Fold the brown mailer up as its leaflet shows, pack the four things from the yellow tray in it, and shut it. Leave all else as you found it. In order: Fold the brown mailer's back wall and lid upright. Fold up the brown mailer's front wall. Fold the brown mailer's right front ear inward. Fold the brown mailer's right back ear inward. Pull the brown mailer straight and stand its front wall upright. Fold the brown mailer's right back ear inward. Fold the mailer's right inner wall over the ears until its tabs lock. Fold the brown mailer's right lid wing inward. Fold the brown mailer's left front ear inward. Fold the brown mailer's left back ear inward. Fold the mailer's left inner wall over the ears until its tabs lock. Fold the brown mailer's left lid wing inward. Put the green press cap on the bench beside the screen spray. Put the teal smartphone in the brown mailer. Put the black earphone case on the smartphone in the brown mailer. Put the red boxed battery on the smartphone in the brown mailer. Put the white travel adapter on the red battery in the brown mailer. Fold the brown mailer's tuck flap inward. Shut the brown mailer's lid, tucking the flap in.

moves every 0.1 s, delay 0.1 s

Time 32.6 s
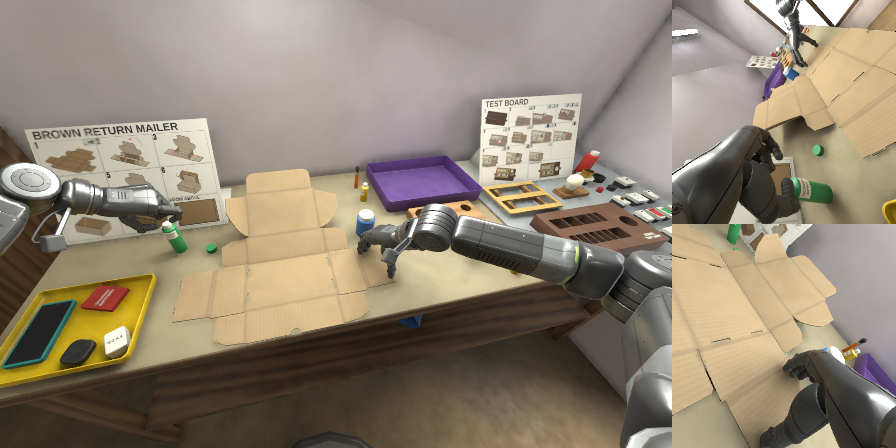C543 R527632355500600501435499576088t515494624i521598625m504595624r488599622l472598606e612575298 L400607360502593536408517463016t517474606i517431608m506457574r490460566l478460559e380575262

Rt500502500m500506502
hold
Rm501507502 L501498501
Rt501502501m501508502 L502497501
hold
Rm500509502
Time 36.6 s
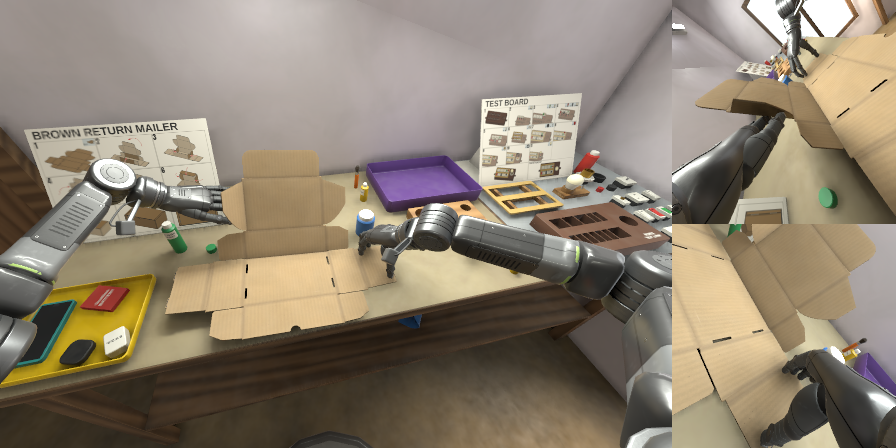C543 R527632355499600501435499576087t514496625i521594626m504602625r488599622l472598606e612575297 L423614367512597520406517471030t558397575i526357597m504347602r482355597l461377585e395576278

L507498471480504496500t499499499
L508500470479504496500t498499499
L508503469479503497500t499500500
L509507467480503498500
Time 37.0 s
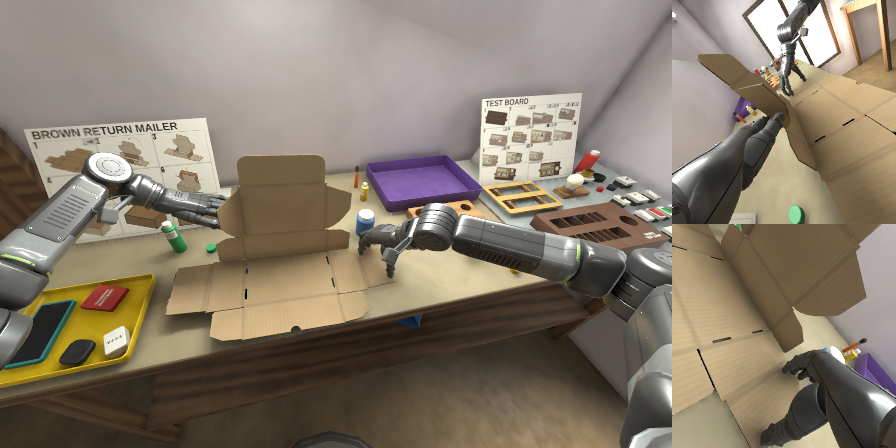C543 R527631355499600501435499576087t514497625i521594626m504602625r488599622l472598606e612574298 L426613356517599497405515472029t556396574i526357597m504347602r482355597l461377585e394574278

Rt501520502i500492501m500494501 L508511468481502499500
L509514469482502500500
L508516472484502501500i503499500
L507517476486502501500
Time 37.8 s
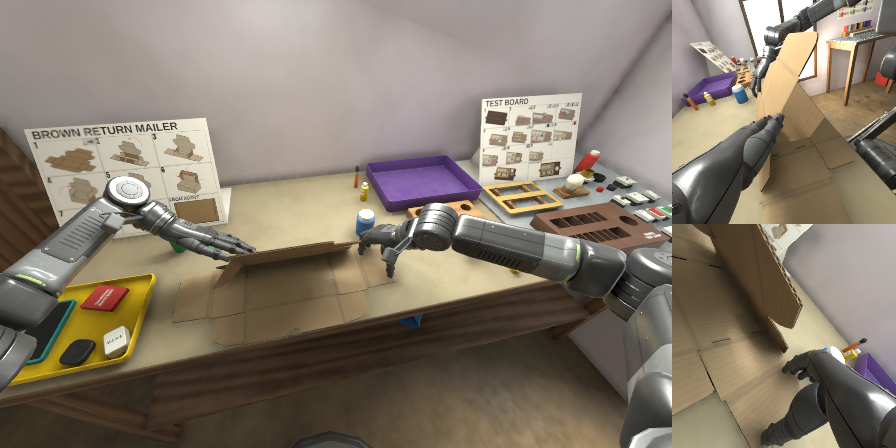C543 R527631355499600501435499576086t514497625i521594626m504602625r488599622l472598606e612574298 L431621335517590459404506472030t555396574i528355595m504347602r482355597l461377585e393580275

Rt501522501i500491501 L501501501i500501501
L502503500500500501500
L504510498501499503500i499501502e495501495
L506518496502498506500i499502502
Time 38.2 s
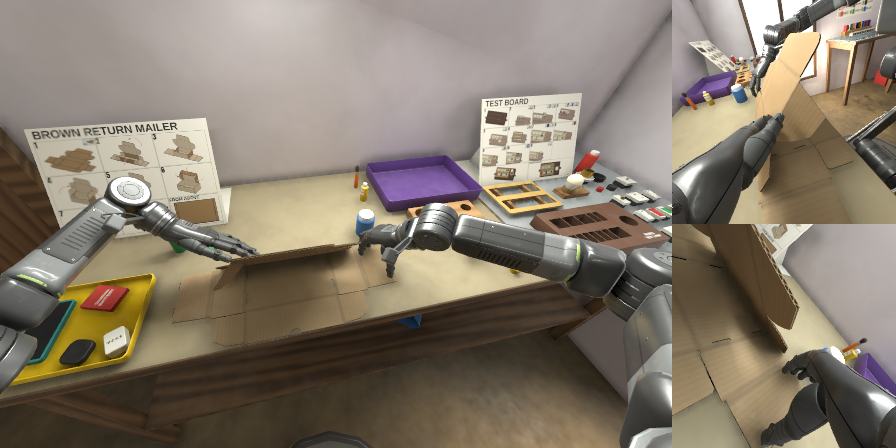C543 R527631355499600501435499576086t514498625i521594626m504602625r488599622l472598606e612574298 L431622334516590460404505472030t555396574i528355595m504347602r482355597l461377585e393580275

Rt501520502i500492501 L508522497505497509500i498502503
Rt501518502i500493501 L509522499507496510500i498501502
Rt501517501i500494500 L508522500508495510500i498503503m500501501
L508524499508496510500i498504505m500501502
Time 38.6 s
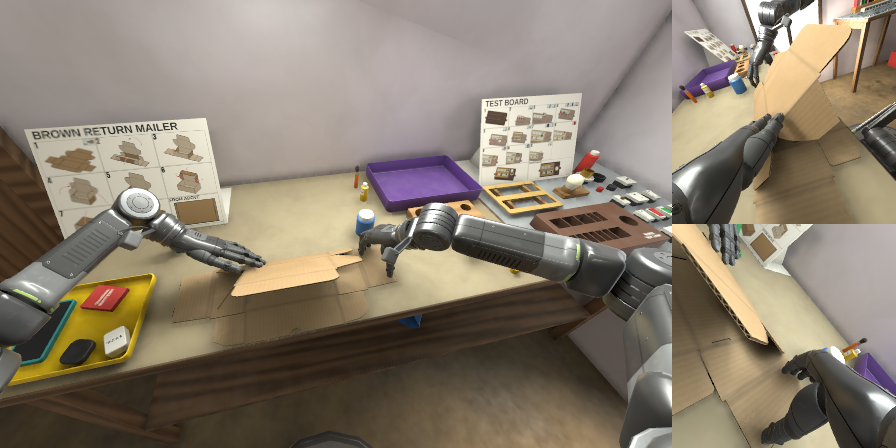C543 R527631355499600501435499576084t514498626i521593627m504602625r488599622l472598606e612574298 L434628334510594467405498467032t555396574i528352592m504345600r482355597l461377585e390582272

Rt501518501i500493500 L506527497507498511500m500501502
Rt502517501i500495501 L507528497504499512500t499499500i497506508
Rt502514501i500497501m501495501 L506525497501500511500t498499500i497508510m499504505
Rt502510501i500499500m501496500 L506522497i497510513m499506507
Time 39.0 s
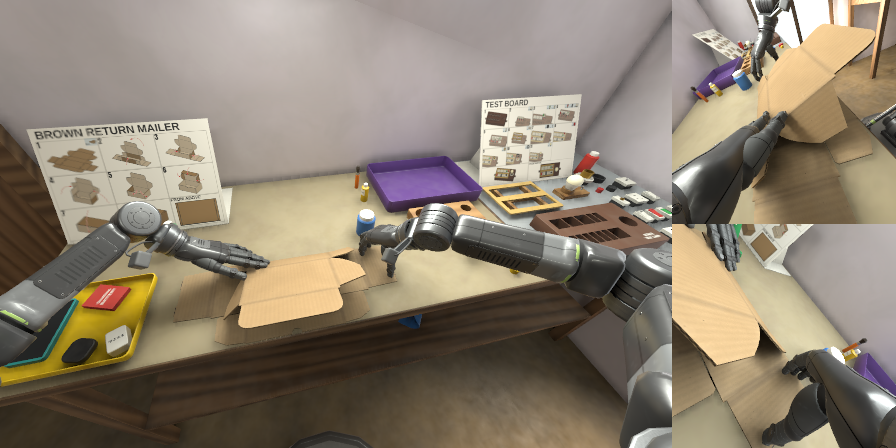C543 R528631356500600501435499576083t513499625i520592626m503601625r488599622l472598606e612574299 L435633336509598480408500462038t562399574i528349587m505343597r482355597l461377585e387585266

Rt502509501m501497500 Lt492497500i497511514m499507508
Rt502507501i501500500 Lt491496500i497513515m499506508
Rt502506501i501501500 Li497514515m499507508
Rt502503500i501503500m500499500 Lt490496500i497513515m499507509
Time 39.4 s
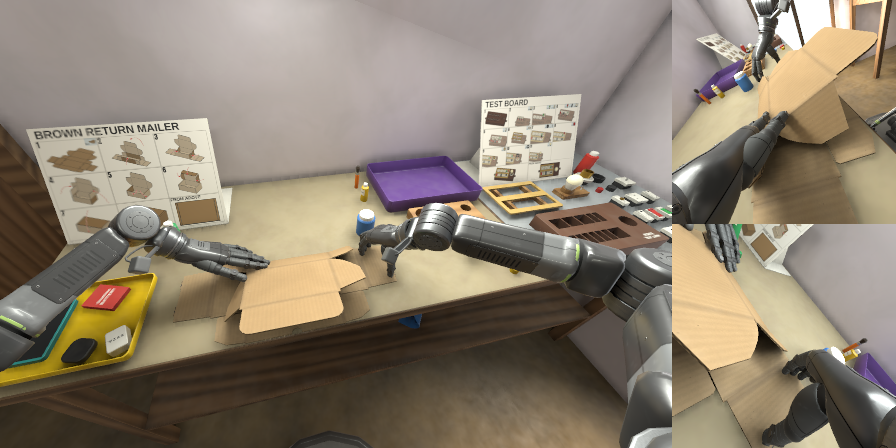C543 R528631356500600501435499576083t513498625i520593626m504600625r488599622l472598606e612574299 L435633336510598481407502462037t562399574i528350588m505343598r482355597l461377585e387586266

Rt502502500 Lt488495500i497514515m499506507
Rt502501500i500504499 Lt487495500i497517518m499507508
Rt502500500 Lt486495500i497518519
Rt502499500 Li497518519m500509509
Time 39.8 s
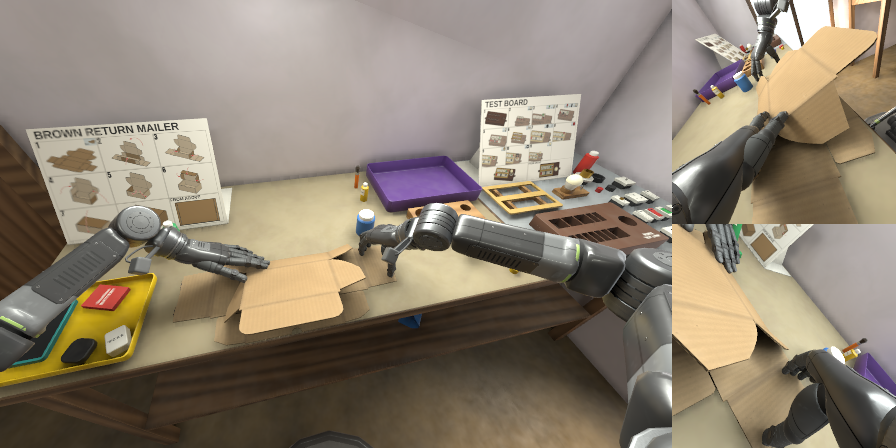C543 R528631356499600501435499576083t513498624i520593626m504600625r488599622l472598606e612574299 L435633336510598482407502463036t562399575i528351588m503344599r482355597l461377585e386586266

Ri501504500 Lt485494499i496519520m501508508
Lt484493498i496520520m501509509
Lt483493498i496521521m501508507
Rt502499500i500501500 Lt482492497m501509509
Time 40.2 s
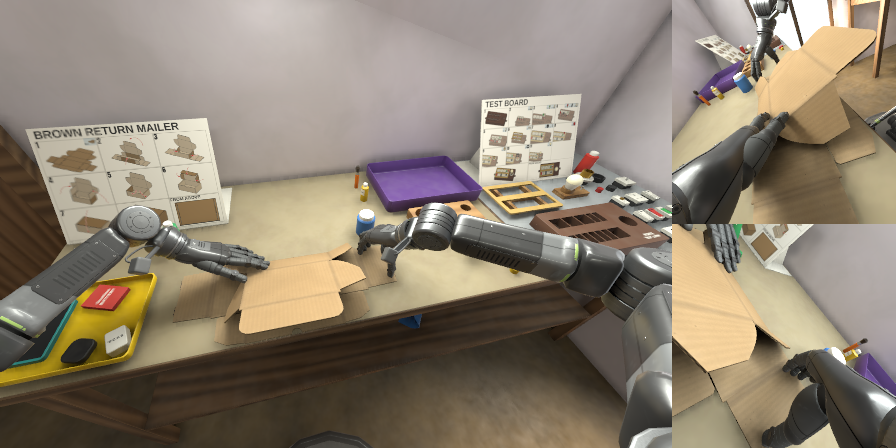C543 R528632356500600501435499576086t513497624i521597626m504599624r488599622l472598606e612574299 L435633335510598482407503463036t562399576i527352590m503345601r482355597l461377585e386586265

Lt480492497i497521521m502508507
Lt479492497i497522522m502509508
Lt478491497
Lt486495498m502507507
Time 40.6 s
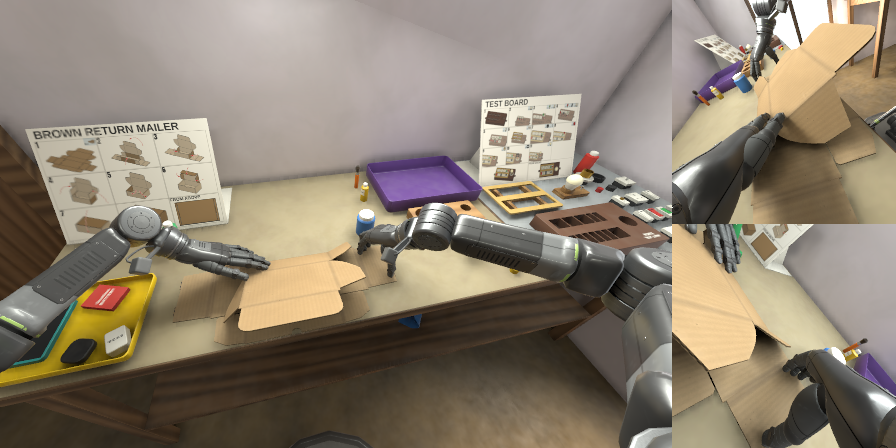C543 R527632355500600501435499576086t513497624i521597626m504599624r488599622l472598606e612574299 L436633336510598482407502463027t545392573i528354593m504347601r482355597l461377585e386586265

Lt503501501i496521520
Lt507503502i496520519
hold
Lt505502501i495522520
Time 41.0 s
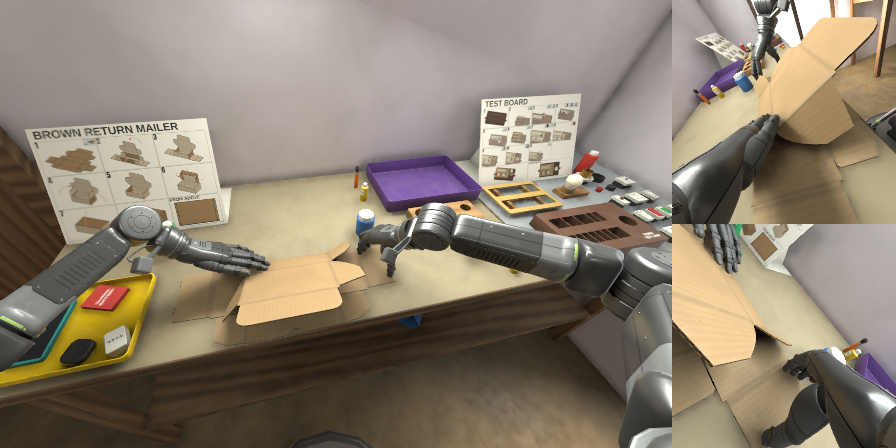C543 R527632355500600501435499576086t513497624i521598626m504599624r488599622l472598606e611574299 L436633335509598482408502462028t548394574i528354593m505347601r482355597l461377585e386586265

Lt505502500m500505506
Lt505502500i495523521
Li494523521m500506507
Li494524521m500507508
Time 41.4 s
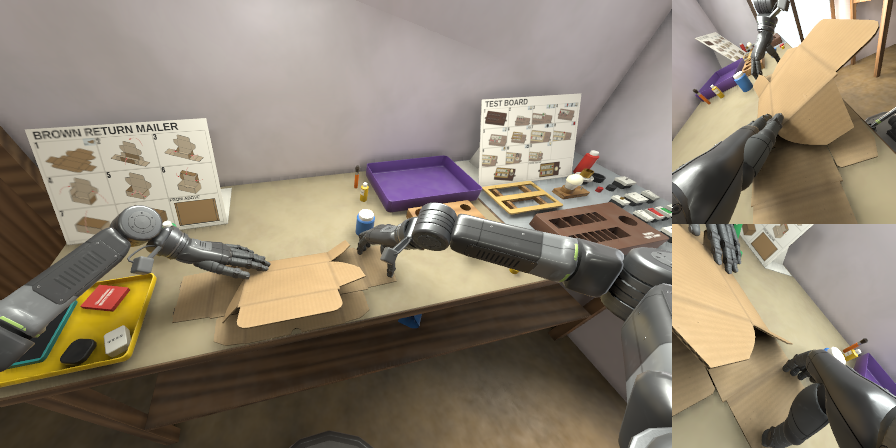C543 R527632355500600501435499576086t513497624i521598626m504599624r488599622l472598606e611574299 L436633335509598482408501462030t554396575i528354594m505347602r482355597l461377585e386586265

Li494524521m500507508
Li494524521m500507508
Li493525521m500508508
Lm500507507
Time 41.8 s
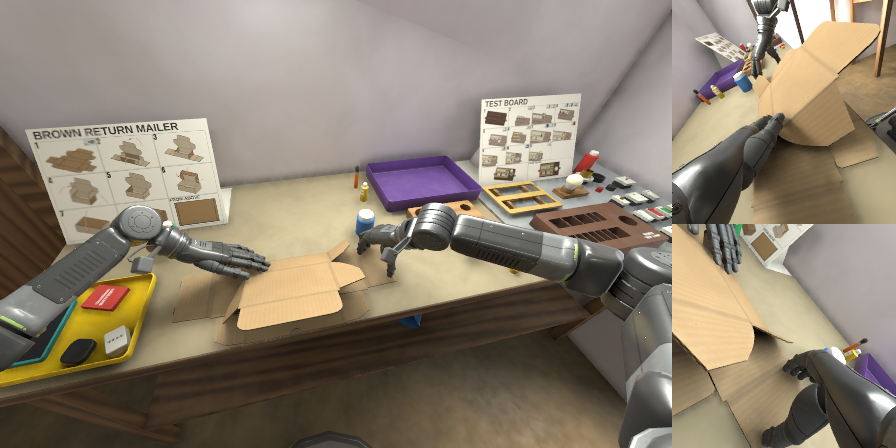C543 R527632355500600501435499576086t513497624i521598626m504599624r488599622l472598606e611574299 L436633336509598482408502462029t555396575i528356596m505348603r482355597l461377585e386585265

Li493524519
Lm500506506
Lm500505505
Li493524519
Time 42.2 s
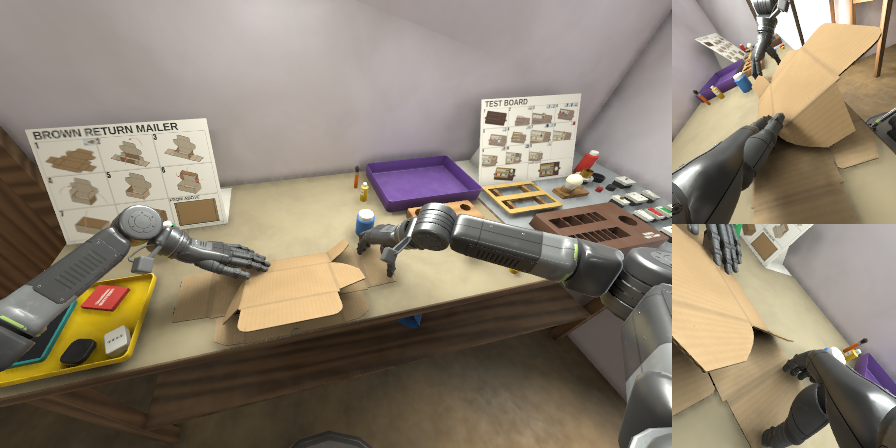C543 R527632355500600501435499576086t513497624i521598626m504599624r488599622l472598606e611574299 L436633336509598482407502462029t555396575i528357597m504349604r482355597l461377585e386585266

Lm501504505
Li492523519m501504504
Lm501503504
Lm501504504
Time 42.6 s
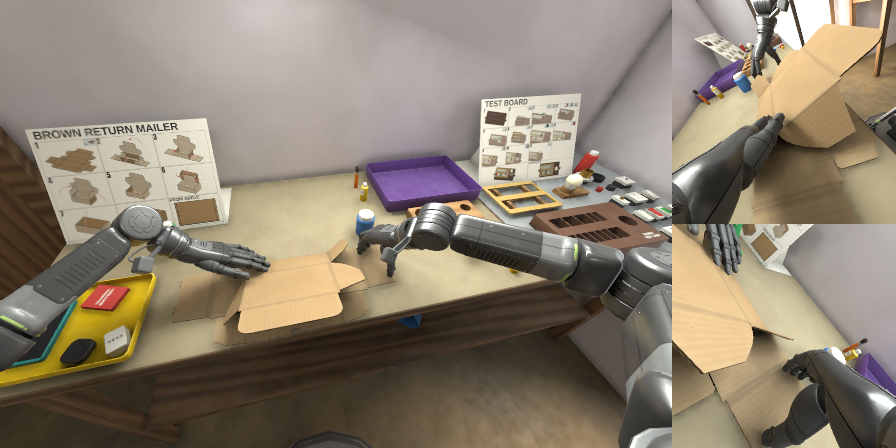C543 R527632355500600501435499576086t513497624i521598626m504599624r488599622l472598606e611574299 L436633335509598482407501462029t555396575i528357597m504348604r482355597l461377585e386585266

Lm501503503
Li492523519m501505505
Lm501503503
Li491523518
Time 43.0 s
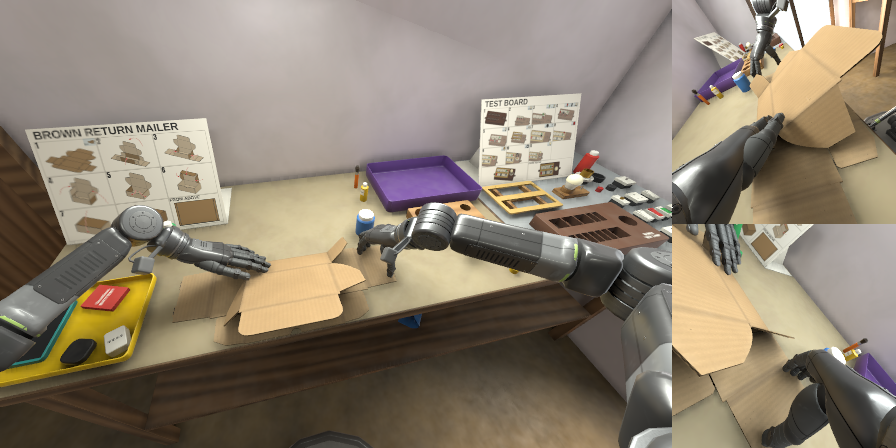C543 R527632355500600501435499576086t513497624i521598626m504599624r488599622l472598606e611574299 L436633335509598482407501462029t555396575i528356597m504348603r482355597l461377585e386585266

hold
Lm501503503
Li491523518m501502502
hold
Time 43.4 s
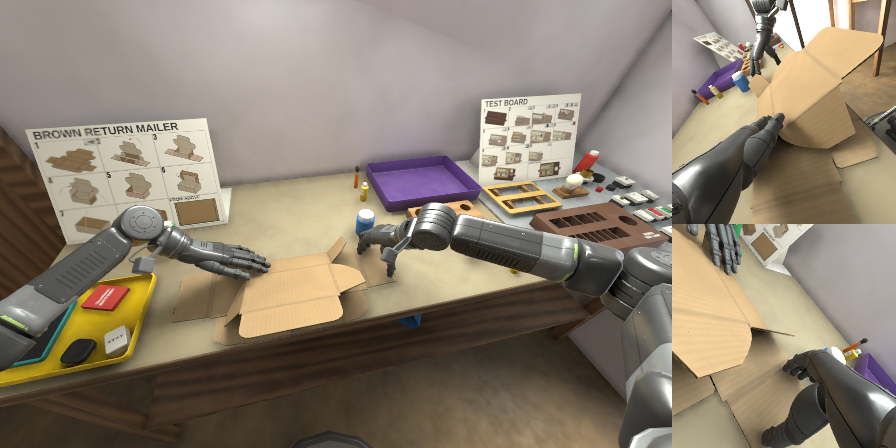C543 R527632355500600501435499576086t513497624i521598626m504599624r488599622l472598606e611574299 L436633335508598481407501463029t555396575i528357597m504348603r482355597l461377585e386586266

hold
hold
Li490522517
Lm502501502
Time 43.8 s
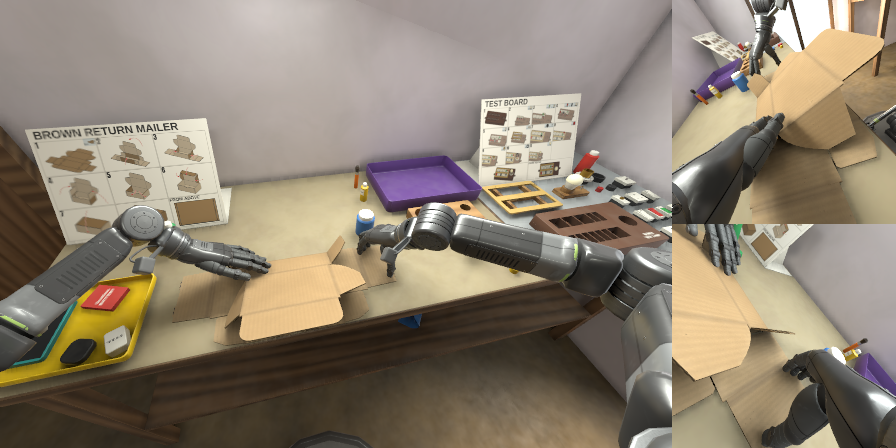C543 R527632355500600501435499576086t513497624i521598626m504599624r488599622l472598606e611574299 L436633335508598481407500463029t555396575i528357597m504348603r482355597l461377585e386586266

hold
hold
Lm502502502
Li490521516m502503503
